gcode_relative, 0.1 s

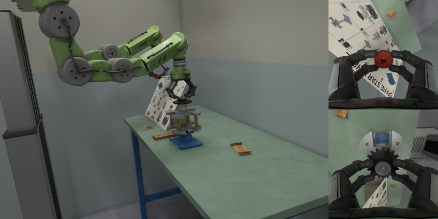R 561 -75 221, 0 0 -100, -100 -1 0, 38, tips 18 -27 131, 18 27 131, -18 27 131, -18 -27 131. L 585 327 279, 0 0 -100, -82 58 0, 24, tips 18 21 130, 18 -19 130, -18 -18 130, -18 20 130. Base. Camera 96 -1195 485, 31 92 -25, 94 -34 -8

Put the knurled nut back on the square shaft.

T1 G91 G1 X0.0 Y-0.3 Z5.1 A0.0 B0.0 C0.0 S38.4
T2 G91 G1 X-0.5 Y-6.4 Z0.2 A0.0 B0.0 C1.1 S9.1
